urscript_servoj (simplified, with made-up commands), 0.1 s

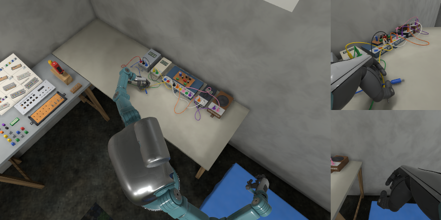R joints 38 48 0 96 72 -85 21, 521 -349 261, -1 50 -86, 100 2 0, 9, tips 17 30 107, 18 64 108, 6 43 74. L joints -3 55 39 39 93 -85 -58, 263 634 26, 1 -50 -87, -100 -1 0, 9, tips 18 -30 106, 18 -64 108, 7 -44 74. Torso joints 374. Base. Camera 36 -300 1527, 17 41 -90, 89 -45 -3
right: servoj([0.6599, 0.8312, -0.0061, 1.6721, 1.2521, -1.4779, 0.3637])
right: rq_move(231)
right: set_thumb([0.017, 0.030, 0.107])
right: set_index([0.018, 0.064, 0.108])
right: set_middle([0.006, 0.043, 0.074])
left: servoj([-0.0596, 0.9523, 0.6768, 0.6776, 1.6250, -1.4886, -1.0076])
left: rq_move(231)
left: set_thumb([0.018, -0.030, 0.106])
left: set_index([0.018, -0.064, 0.108])
left: set_middle([0.007, -0.044, 0.074])
set_torso([0.374])
set_base([0.000, 0.000, 0.0000])

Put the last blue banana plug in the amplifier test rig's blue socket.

left: servoj([-0.1072, 0.9121, 0.6993, 0.7489, 1.6229, -1.4655, -0.9788])
left: rq_move(230)
left: set_thumb([0.017, -0.030, 0.106])
set_base([0.000, 0.000, -0.0001])
